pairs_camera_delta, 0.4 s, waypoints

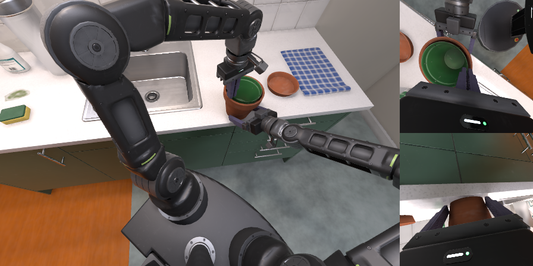R 183 -89 766, -45 -38 81, -85 47 -26, 103. L 116 -145 643, 5 45 89, -86 48 -19, 5. Camera 1562, 0 -48 -88

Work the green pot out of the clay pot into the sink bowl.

R: position x=+4 y=-1 z=+2 rotation rx=+0.0 ry=+0.4 rz=+0.4 grip=-13 | L: position x=+3 y=-5 z=-6 rotation rx=-0.4 ry=-0.2 rz=+0.8 grip=-5
